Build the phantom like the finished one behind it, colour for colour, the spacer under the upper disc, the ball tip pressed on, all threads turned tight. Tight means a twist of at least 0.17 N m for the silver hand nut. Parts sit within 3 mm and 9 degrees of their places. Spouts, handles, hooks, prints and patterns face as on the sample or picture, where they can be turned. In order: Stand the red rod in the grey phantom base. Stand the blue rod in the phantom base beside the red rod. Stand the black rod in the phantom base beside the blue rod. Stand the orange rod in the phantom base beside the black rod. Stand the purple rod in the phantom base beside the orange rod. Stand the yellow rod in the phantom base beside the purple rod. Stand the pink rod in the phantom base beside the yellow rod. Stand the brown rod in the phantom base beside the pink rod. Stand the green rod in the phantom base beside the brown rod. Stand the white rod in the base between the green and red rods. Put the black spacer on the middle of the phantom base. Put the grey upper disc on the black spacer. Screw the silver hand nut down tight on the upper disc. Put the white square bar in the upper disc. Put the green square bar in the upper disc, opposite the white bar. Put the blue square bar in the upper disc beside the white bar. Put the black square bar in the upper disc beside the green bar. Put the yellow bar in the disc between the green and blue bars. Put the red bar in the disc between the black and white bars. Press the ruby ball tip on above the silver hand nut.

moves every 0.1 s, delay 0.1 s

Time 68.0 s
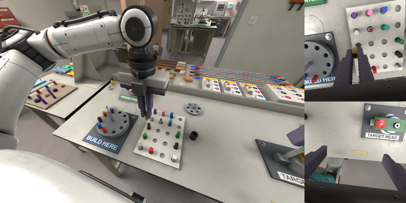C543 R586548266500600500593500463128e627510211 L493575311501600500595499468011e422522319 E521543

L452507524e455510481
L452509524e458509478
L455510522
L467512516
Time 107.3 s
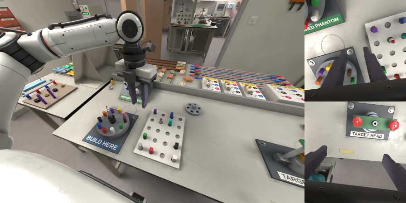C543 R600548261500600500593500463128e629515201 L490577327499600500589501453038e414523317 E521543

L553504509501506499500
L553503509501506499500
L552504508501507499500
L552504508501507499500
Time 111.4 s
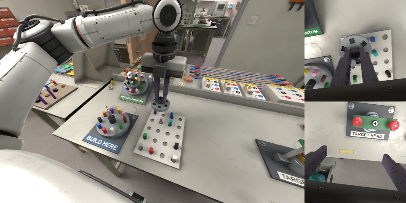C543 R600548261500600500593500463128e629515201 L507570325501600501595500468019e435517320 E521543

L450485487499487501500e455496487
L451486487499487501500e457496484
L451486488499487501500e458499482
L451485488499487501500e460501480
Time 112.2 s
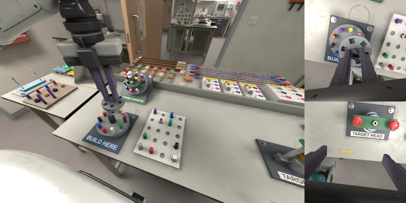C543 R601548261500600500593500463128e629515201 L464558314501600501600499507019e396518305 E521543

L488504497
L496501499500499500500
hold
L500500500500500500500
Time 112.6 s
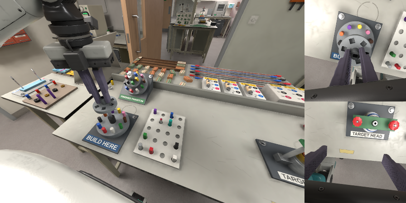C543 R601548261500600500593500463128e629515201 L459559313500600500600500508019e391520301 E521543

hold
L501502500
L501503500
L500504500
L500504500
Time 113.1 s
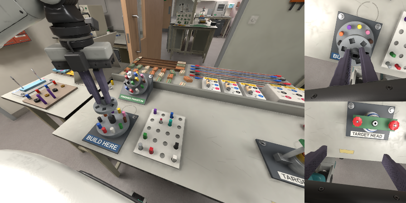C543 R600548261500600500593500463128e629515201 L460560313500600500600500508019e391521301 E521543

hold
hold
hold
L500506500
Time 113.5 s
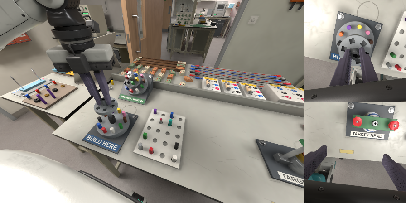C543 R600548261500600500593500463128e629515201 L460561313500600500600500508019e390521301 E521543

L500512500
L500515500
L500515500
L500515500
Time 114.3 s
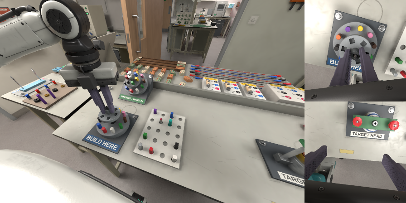C543 R600548261500600500593500463128e629515201 L460573313500600500600500508019e388526300 E521543

L500508500500500500510
L500504500
hold
hold
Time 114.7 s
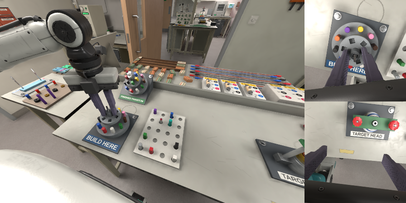C543 R600548261500600500593500463128e629515201 L460576313500600500600500508029e388527300 E521543

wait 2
L499488503
L497477509500501500500
L491480524500504500500
L486490538500507500514e501497500
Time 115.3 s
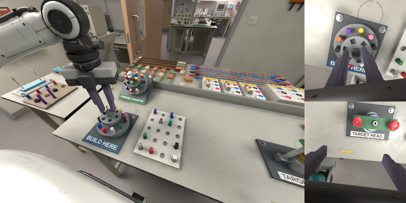C543 R601548261500600500593500463128e629515201 L459571315500600500600500508029e388526300 E521543

L483501545500509501500
L483509547500509501500
L483513547501509500500
L483513548501509500500
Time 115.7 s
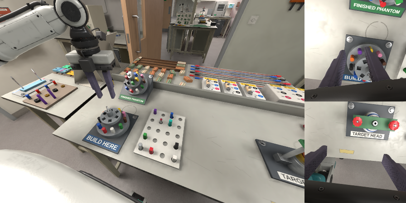C543 R600548261500600500593500463128e629515201 L452570334500600499600500495043e389526301 E521543

L482512548501508500500
L483513548501508501500
L483513547502509501500
L483513547502509500500
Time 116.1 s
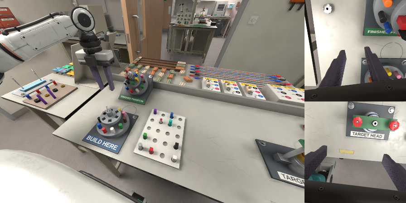C543 R600548261500600500593500463128e629515201 L444576355500600499598499483043e393528305 E521543

L483513547501509500500e519498514
L484513545501508501500
L489513535502505501500
L493512522
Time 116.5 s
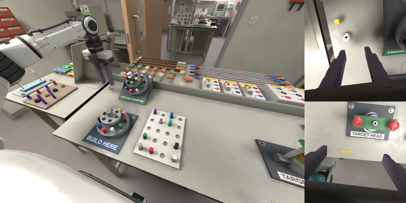C543 R600548261500600500593500463128e629515201 L437581375501600499595499470043e401528311 E521543

L496507512
L499502504501500500500
hold
L500500500
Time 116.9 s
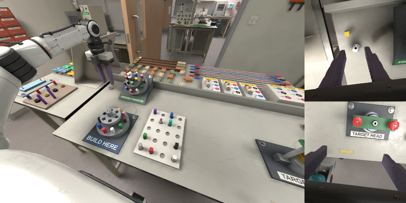C543 R601548261500600500593500463128e629515201 L435585381500600500595500468043e405529313 E521543

L500502500
L501511500
L501521501
L500524501
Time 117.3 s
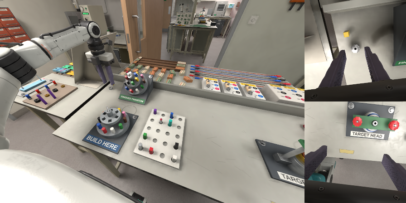C543 R600548261500600500593500463128e629515201 L435587381500600500595500468043e404530313 E521543

L501520500
L501511500
hold
hold
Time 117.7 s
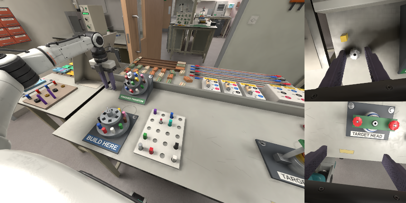C543 R600548261500600500593500463128e629515201 L436595381500600500595500468043e404533313 E521543

L500500500500500500473
hold
hold
hold
hold
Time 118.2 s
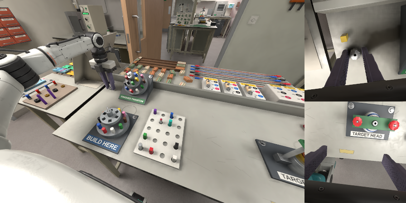C543 R600548261500600500593500463128e629515201 L435595381500600500595500468023e404533313 E521543

hold
hold
L500500500500500500493
hold
L500500500500500500504
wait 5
L500492499
L501483497500499500500
L504479488500492500500
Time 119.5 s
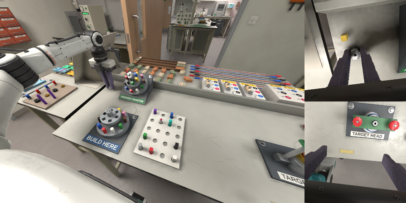C543 R601548261500600500593500463128e629515201 L436593381500600500595500468023e404533313 E521543

L507479478500485500500
L510481471500483500500e485492490
L511484468499483500500e484493487
L512486466499482499500
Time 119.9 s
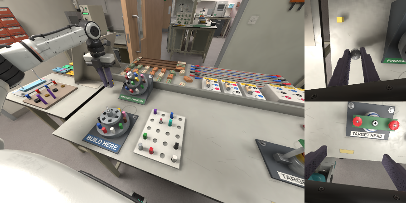C543 R601548261500600500593500463128e629515201 L439584371500600501599501489023e399530309 E521543

L512487466499482499500
L512487466499482500500
L512486466499482500500
L513486466499482499500
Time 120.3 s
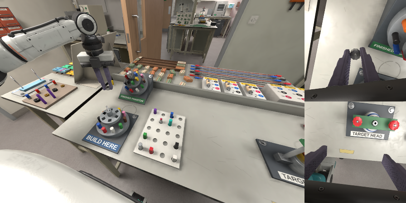C543 R601547261500600500593500463128e629514201 L444577356499600501598500517023e393528305 E521543

L512487466499482499500
L512487466499482500500
L512487466499482500500
L512486466499482499500
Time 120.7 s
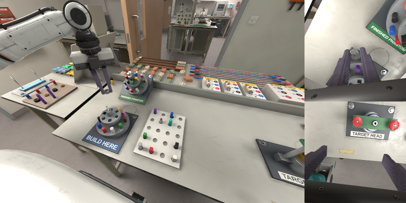C543 R600547261500600500593500463128e629514201 L450571341499600501590500544023e390527302 E521543

L512486466499482499500
L513487466499482500500e500489498
L513487467499482500500e501489499
L512489468499482499500
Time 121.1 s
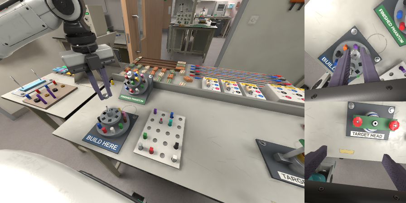C543 R600548261500600500593500463128e629515201 L455565325500600501575499567023e389524300 E521543

L510493470499483499500
L507499479499490500500
L505504487
L502504494
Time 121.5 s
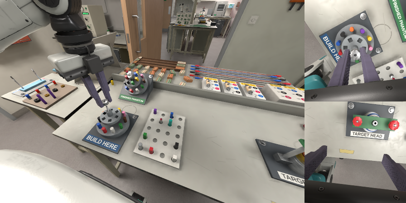C543 R600548261500600500593500463128e629515201 L459563314500600501560499580023e389522300 E521543

hold
hold
hold
L501501501
L502503501
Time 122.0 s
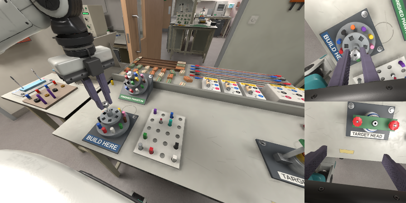C543 R600548261500600500593500463128e629515201 L459564313500600500560500580023e389522300 E521543

L501505500
L500506500
L500506500
L500506500
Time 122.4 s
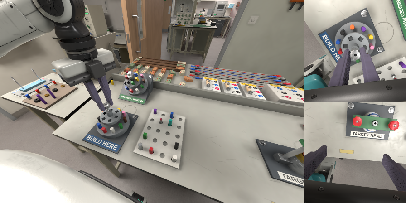C543 R601548261500600500593500463128e629515201 L459566313500600500561500580022e390522300 E521543

L500505500
L500505500
L500505500
L500505500
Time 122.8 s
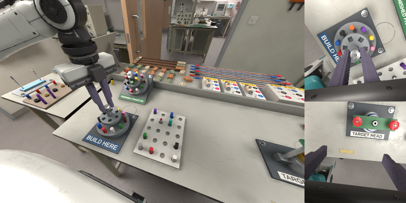C543 R601548261500600500593500463128e629515201 L459569313500600500561500580022e389523300 E521543

L500505500
L500505500
L501504500
L500500500
hold
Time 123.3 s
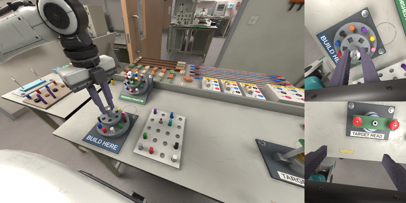C543 R600548261500600500593500463128e629515201 L459570314500600500560500580022e389524300 E521543

hold
hold
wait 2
L501500500500522500500
L501501499500545500500
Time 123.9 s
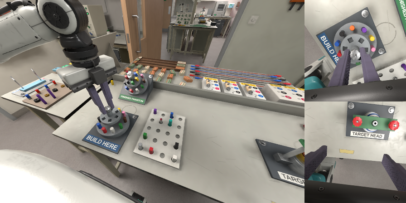C543 R601548261500600500593500463128e629515201 L459570313500600500560500580022e389524300 E521543

L501501499500552500500
L501501499499553500500
L501501499499553500500e501501501
L501501499500553500500
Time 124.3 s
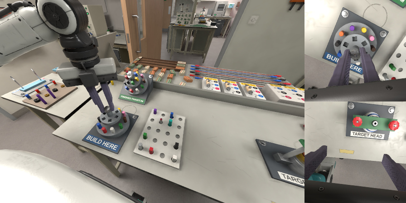C543 R600548261500600500593500463128e629515201 L459570313500600500598500518022e389526301 E521543

L501501499500553500500
L501501499500553500500
L501501499500553500500
L500501499500553500500e501500500
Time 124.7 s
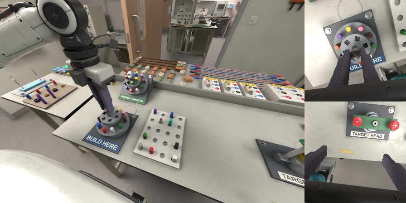C543 R601548261500600500593500463128e629515201 L460570313500600500581500441022e389527301 E521543

L500501499500552500500
L500501499500552500500
L500501500500553500500
L500501500500553500500
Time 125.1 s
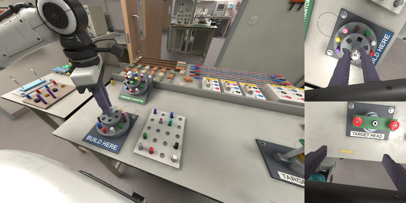C543 R600548261500600500593500463128e629515201 L460570313500600500513500401022e389528302 E521543

L500501500500553500500
L500501500500553500500e502500501
L500501500501553500500
L500501500501552500500
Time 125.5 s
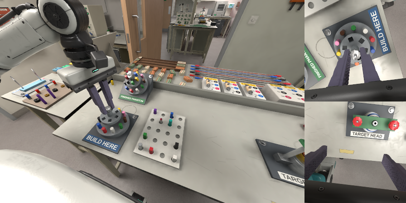C543 R600548261500600500593500463128e629515201 L460570313500600500437500422022e390529302 E521543

L500501500500552500500
L501501500500553500500
L501501501500553500500
L501501501500553500500e500500500
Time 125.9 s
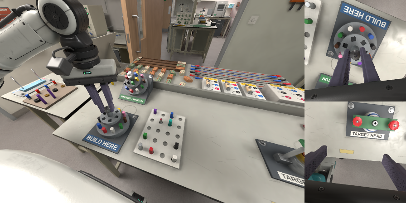C543 R601548261500600500593500463128e629515201 L460571313500600500400500492022e391531303 E521543

L501501501500553500500
L501501500500553500500
L501501500500553500500
L501501500500549499500
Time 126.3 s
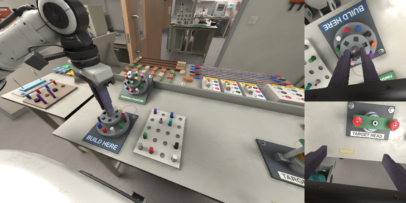C543 R601548261500600500593500463128e629515201 L459570313500600500426500567022e391532304 E521543

L502501500500530499500
L502501500500510500500
hold
hold
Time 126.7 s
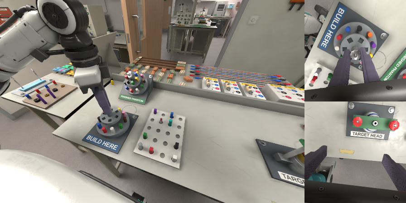C543 R601547261500600500593500463128e629515201 L459570313500600500464500593022e392533304 E521543

L500500500500500500500
hold
hold
hold
L501500500500500500512
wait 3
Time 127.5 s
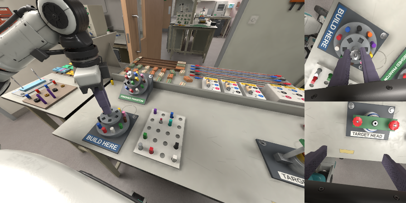C543 R601547261500600500593500463128e629515201 L459570313500600500465500594022e392533304 E521543

hold
hold
L500500500500491500500
L500500500500469499500
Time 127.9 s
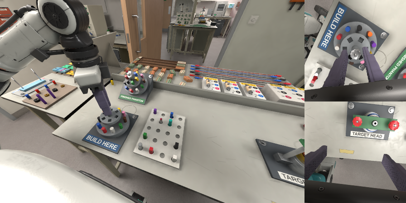C543 R600548261500600500593500463128e629515201 L460570313500600500463500593034e392533304 E521543

L501501500500453499500
L500501500500447500500
L500500500500446500500
L500500500500446500500e499494498
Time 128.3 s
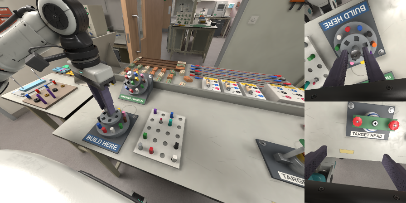C543 R600548261500600500593500463128e629515201 L460571313500600500412500547034e391533304 E521543

L500500500500446500500
L500500500500446500500
L500500500500446500500
L500500500500447500500
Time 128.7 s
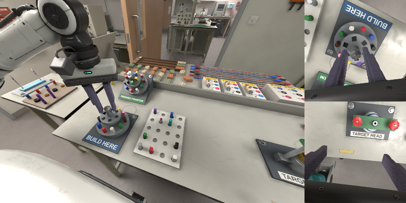C543 R601547261500600500593500463128e629515201 L460570313500600500406500466034e391531303 E521543

L500500500500447500500e498495498
L500500500500446500500
L500500500500446500500
L500500500500446500500
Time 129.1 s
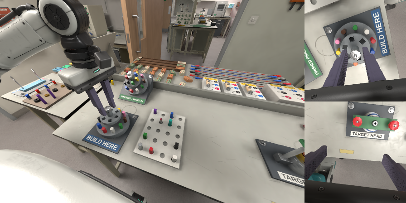C543 R600548261500600500593500463128e629515201 L460571313500600500461500408034e390530303 E521543

L500500500500446500500
L500500500500446500500e498496498
L500500500500446499500
L500500500500446499500
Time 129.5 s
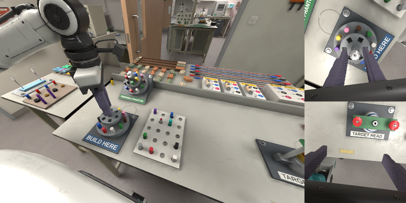C543 R601548261500600500593500463128e629515201 L460571313500600500542500409034e390528302 E521543

L500500500500447500500
L500500500499447500500e499495498
L500500500499446500500
L500500500500446500500
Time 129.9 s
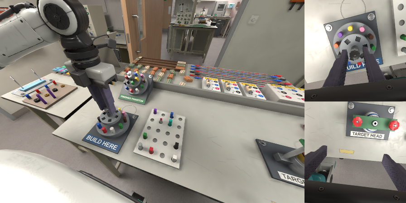C543 R600548261500600500593500463128e629515201 L460571313500600500595500469034e389527301 E521543

L500500500500446500500
L500500500500446500500
L500500500500446500500e498494497
L500500500500446500500
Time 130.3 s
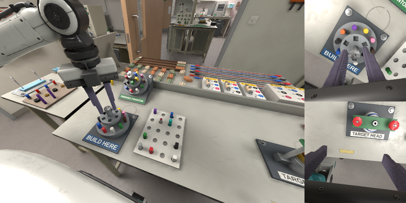C543 R600548261500600500593500463128e629515201 L460571313500600500587500549034e389526301 E521543

L500499500500446500500
L500500500500447500500
L500500500500455500500
L500500500500476500500
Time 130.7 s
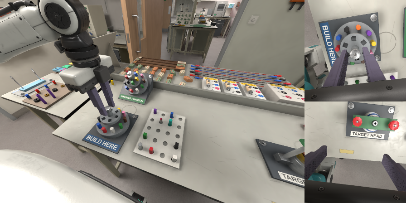C543 R600547261500600500593500463128e629515201 L460570313500600500524500597034e389524300 E521543

hold
hold
L500500500500500500482
hold
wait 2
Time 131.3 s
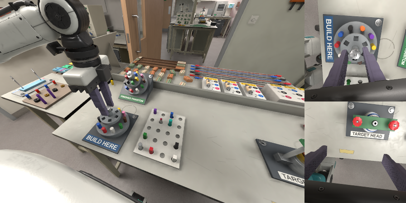C543 R600547261500600500593500463128e629515201 L460570313500600500511500599034e389524300 E521543

hold
hold
L500500500500500500493
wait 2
L500500500500523500500
L500500500500546499500
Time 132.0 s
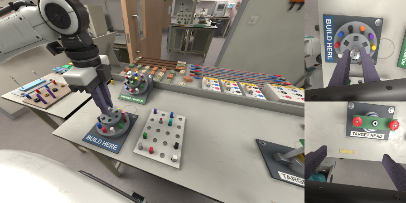C543 R600547261500600500593500463128e629515201 L460570313500600500512500599023e389524300 E521543

L500500500500553499500e499501499
L500500500501554500500
L500500500501554500500
L500500500500554500500
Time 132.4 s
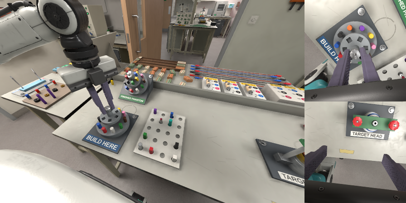C543 R601547261500600500593500463128e629515201 L460570313500600500577500564023e389525300 E521543

L501500501500554500500
L501500501500554500500e501500501
L501500501500554500500
L501500500500553500500
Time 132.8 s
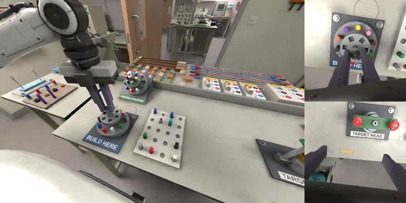C543 R601547261500600500593500463128e629515201 L460571313500600500599500486022e389526301 E521543

L501500500500553500500
L501500500500554500500
L501500500500554499500
L502500500500554499500e500501500
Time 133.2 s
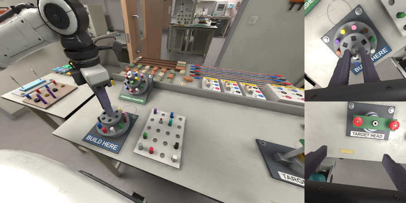C543 R601547261500600500593500463128e629515201 L459571313500600500557500418022e390528302 E521543

L502500500500554500500
L502500500500554500500
L502500500500554499500
L502500500500554499500
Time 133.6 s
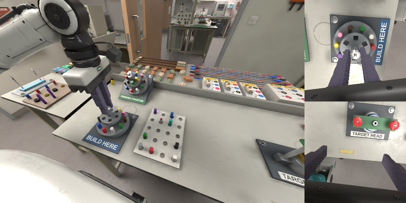C543 R601547261500600500593500463128e629515201 L459571313499600500478500402022e390529302 E521543

L502500500500554499500e500501500
L502500499500554499500
L501500499500554499500
L501500499500554500500
